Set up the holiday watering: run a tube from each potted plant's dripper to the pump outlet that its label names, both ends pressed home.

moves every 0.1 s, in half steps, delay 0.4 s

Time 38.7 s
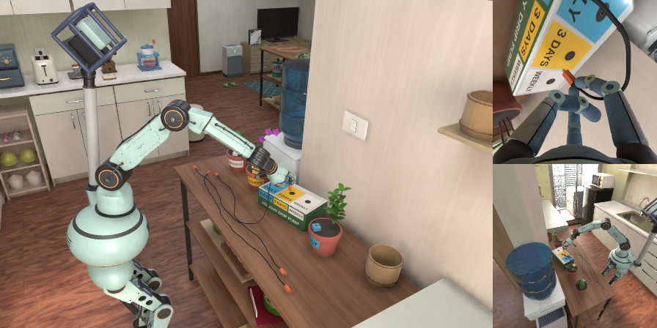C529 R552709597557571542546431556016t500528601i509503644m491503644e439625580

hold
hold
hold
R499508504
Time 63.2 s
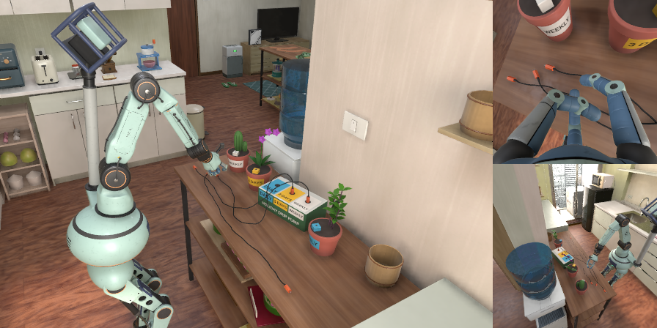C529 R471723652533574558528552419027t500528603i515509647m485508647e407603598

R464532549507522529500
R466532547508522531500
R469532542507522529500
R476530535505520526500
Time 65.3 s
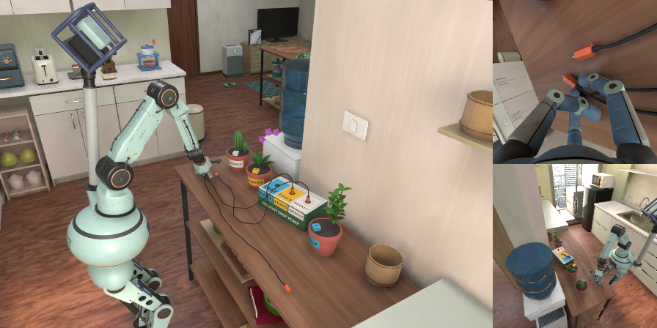C529 R452747683514580558459558430025t500528603i513506645m485508647e418617621

Ri507515505m500501500
Ri508517505
Ri509519505
Ri510520505
Ri510520504
hold
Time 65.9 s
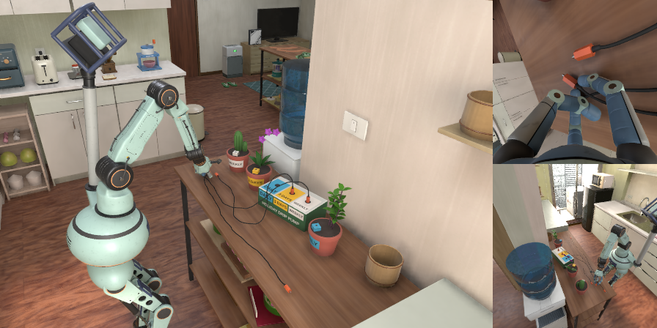C529 R452747683514580558460559430025t500528603i513506646m485509647e418617621

Ri510520504m500499500
hold
Ri507516504m502499500
Ri502505503m515492492
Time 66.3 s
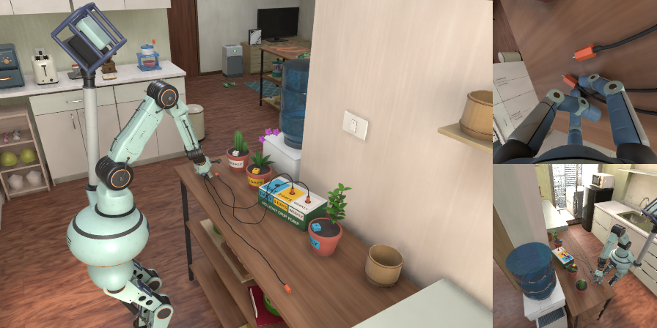C529 R453746683514580558460559430026t500529603i513508646m485509647e418617621

Ri489495496m515492492
Ri485493491m514492491
Ri486494492m513492490
Rm514494490
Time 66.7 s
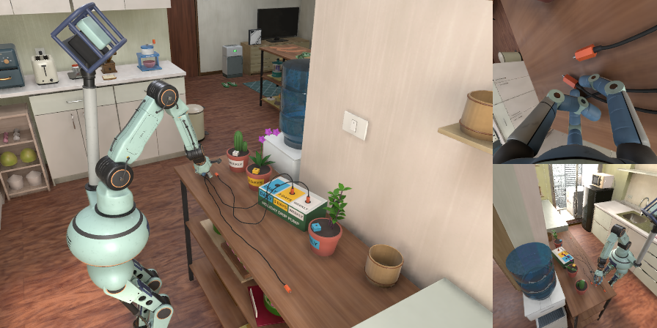C529 R453746683514580559460559430025t500528603i514508646m485509647e418617621

Rt500500499m514497491
Rt500500498i487497493m513499492
Rt500500499i487496493
hold
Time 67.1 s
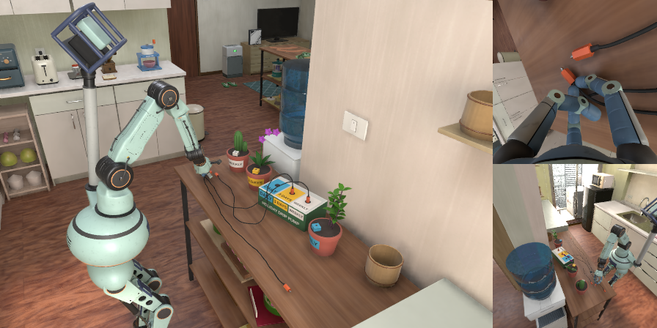C529 R452747683514580558459558430015t500528603i510503644m494500641e418618621

Rt500500501i487495493
hold
hold
R500496500
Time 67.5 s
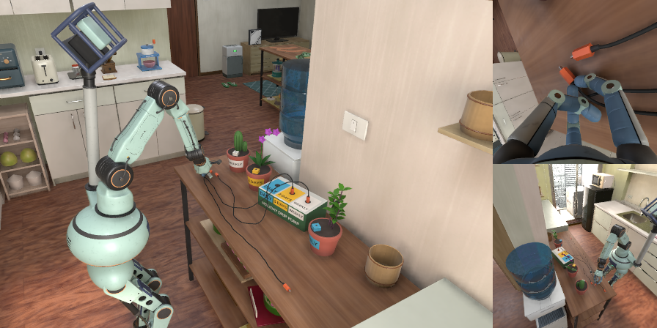C529 R452747683514580558459558430014t500528601i511502644m495498640e418618621

R499476496
R497456492
R496446491
R499450492
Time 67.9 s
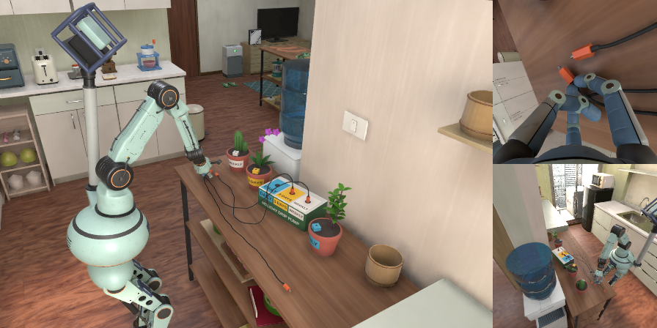C529 R452747683514580558459558430014t500528602i511501643m495498640e418618621

R499468496
R500488500
R500498502
hold
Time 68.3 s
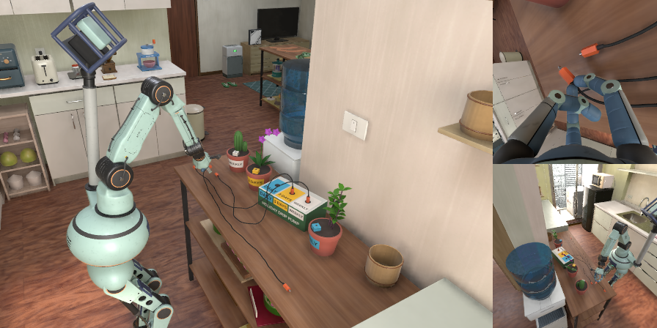C529 R452738681514580558459558430015t500529602i511501643m495498640e413612616

hold
hold
hold
R501490496499496494500
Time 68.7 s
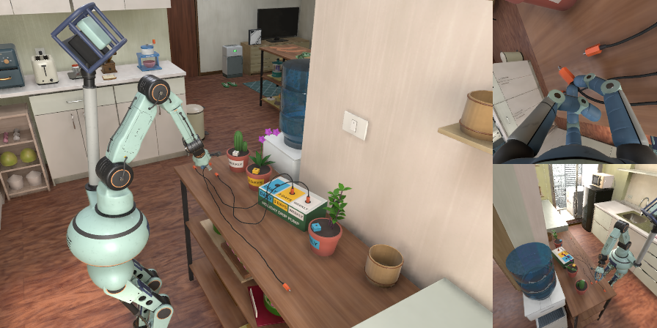C529 R452735681514580558459558430015t500528602i511501643m495498640e411610614

R505478491498492488500
R509468482498488480500
R516462475497486474500
R523460468495484470500
R529458460492480469500
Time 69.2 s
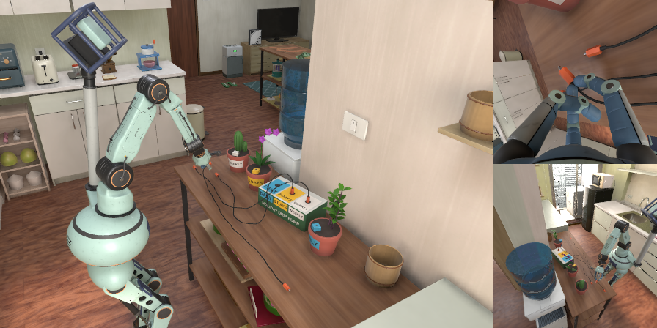C529 R452733681515580558463559429015t500529602i511501643m495498640e410609614

R533460458493478471500
R539460456490478469500
R541464454488480470500
R543466454487480472500
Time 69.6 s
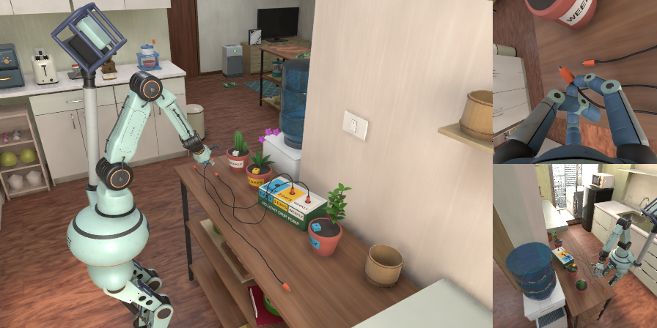C529 R456725675524578558483562424015t500529602i511501643m495498640e405604608

R548464453485478472500
R551466454483478475500
R554468452479480475500
R557472453477480476500
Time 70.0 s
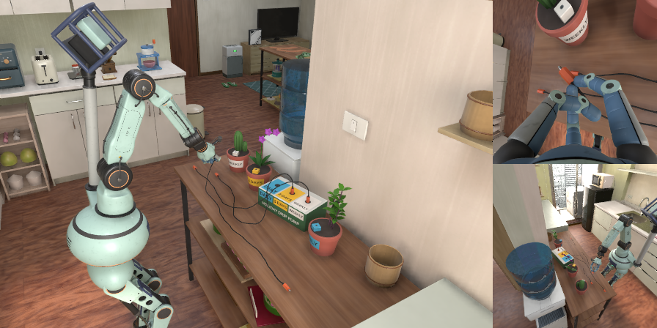C529 R464718666531576558507559419015t500528602i511501643m495498640e401601600

R557474455476480478500
R559476455474482478500
R557478457472484481500
R558480459470484481500
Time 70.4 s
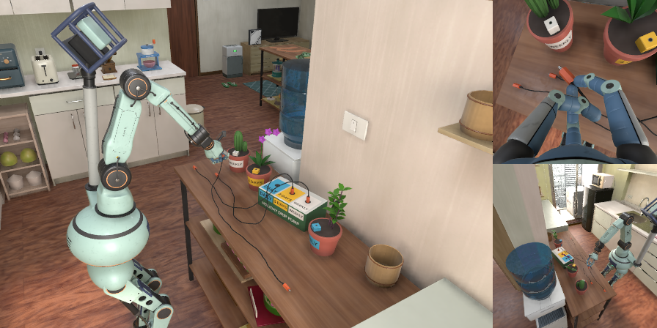C529 R477709654537576553534542416015t500529602i511501643m495498640e398599596

R558484461470484481500
R556488464469484483500
R555492466467484484500
R553492468469486483500
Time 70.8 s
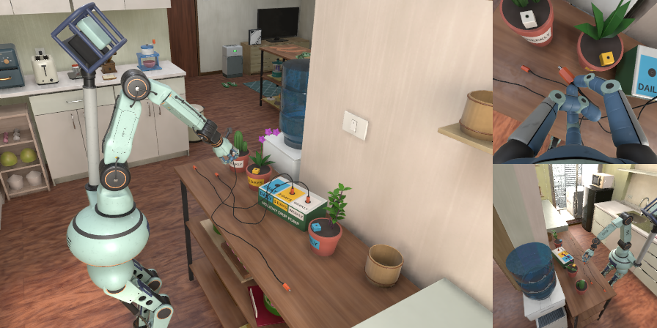C529 R489704644542580543550519416014t500528602i511501643m495498640e399599594

R552494470469486483500
R550498473467486484500
R550500475467486484500
R546502475467486486500
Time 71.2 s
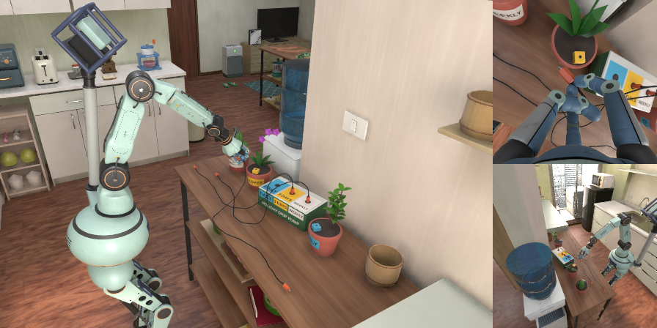C529 R502702636548582530561492421015t500529602i511501643m495498640e403601595

R544502476467486484500
R543504478467486484500
R541506480467486484500
R541506480467486484500
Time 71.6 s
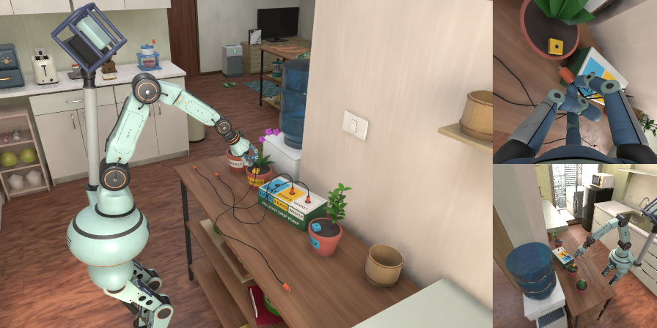C529 R513701630555582516567468433015t500529602i511501643m495498640e408603597

R540510483469484483500
R540510483468484481500
R538512485468482481500
R536512487469482483500
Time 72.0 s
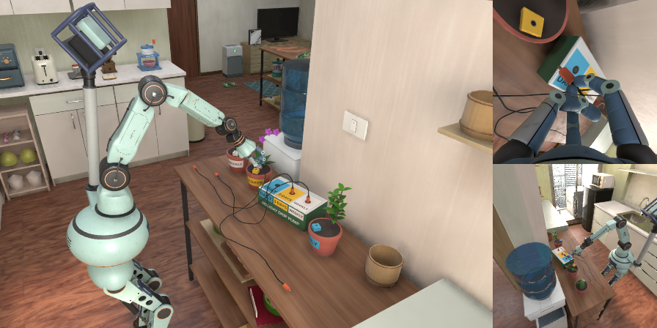C529 R522703626563577503568446451015t500528602i511501643m495498640e413606599

R532516488469482483500
R530518488471482483500
R529520491473482483500
R525520493477484484500
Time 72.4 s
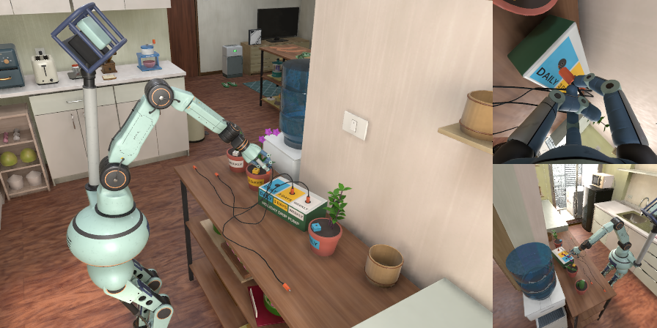C529 R531705622573568494565429474015t500529602i511501643m495498640e419610601

R518518497482488489500
R512514500486490492500
R508508501493494495500
hold
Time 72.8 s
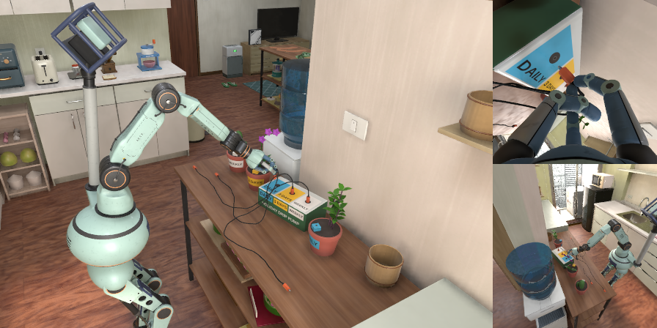C529 R537709619581558491558418498014t500528602i511501643m495497640e424614603

hold
hold
hold
R500508500
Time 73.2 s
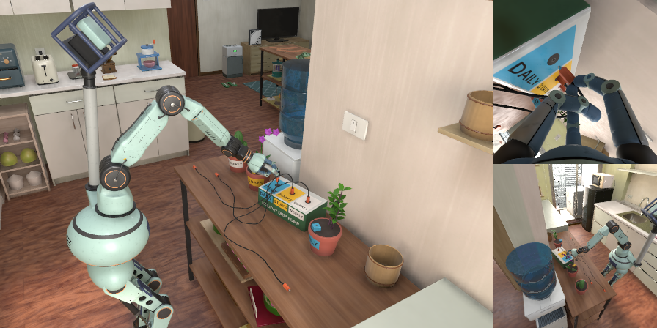C529 R540712619585553491553416508015t500529602i511501643m495497640e428618604

R502516502
R502516502
R500512500
R500508500
R500508500
R500508500
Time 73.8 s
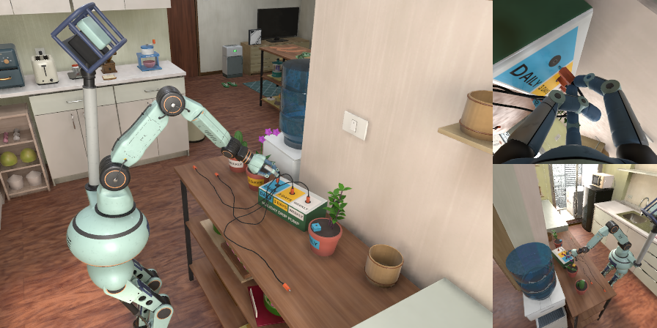C529 R540713619585553492553416508014t500528602i511501643m495497640e429618604

R500508500
R498512500
R498516500
R498518500
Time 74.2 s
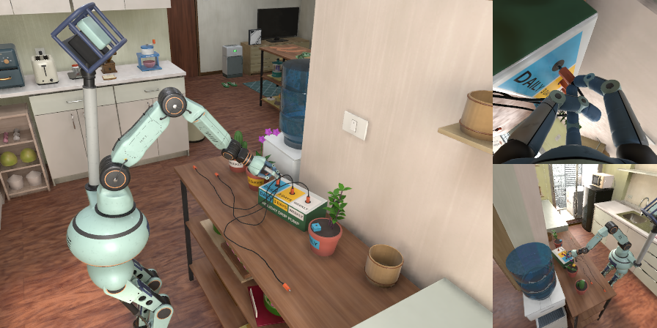C529 R540715619585553491553416508015t500529602i511501643m495498640e430620605

R498520500
R498522500
R498524500t500499498
Ri488490492
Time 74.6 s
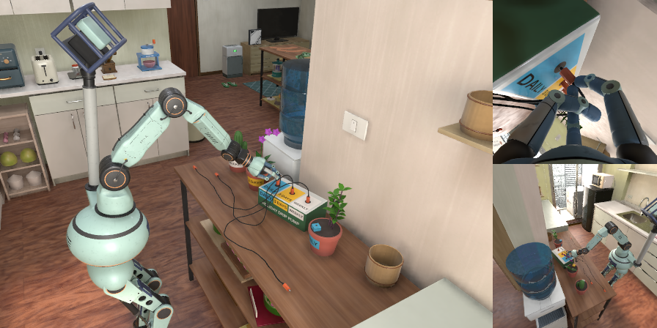C529 R540716619585552491553415508014t500529602i510503644m494499640e431620605

R498518502i489489492m514493490
Rt500500499i489488492
hold
Rt500500501
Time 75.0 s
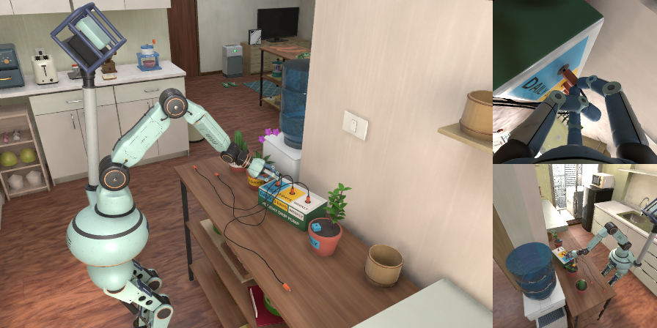C529 R540718619585552491552415508016t500528602i510507644m494504641e431621605

hold
hold
R498520502
R496524503
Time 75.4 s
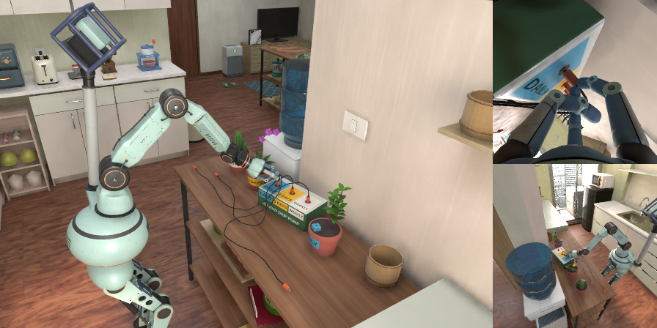C529 R540718619585551491552415508016t500528600i509507644m493504642e431621605

R494526503
R495528505
R497532505
R498534502
hold
R500526502
